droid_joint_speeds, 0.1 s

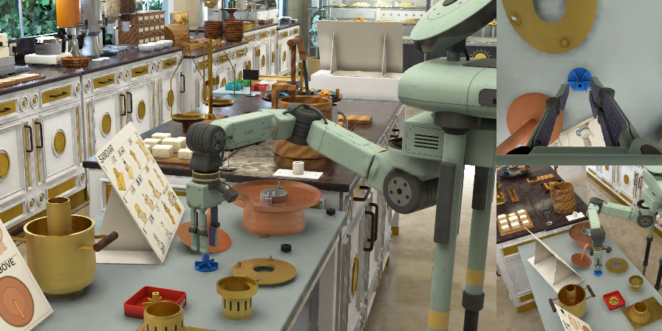R joints 17 106 -84 104 -74 92 -88, 618 288 65, 0 0 -100, 8 100 0, 36. Torso joints 551. Base. Camera -338 1616 668, 52 -82 -25, -84 -54 0

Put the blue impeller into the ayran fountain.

[0.01, -0.10, -0.11, 0.05, -0.10, -0.11, 0.02, 0.70, 0.000, 0.000, 0.000, 0.00]
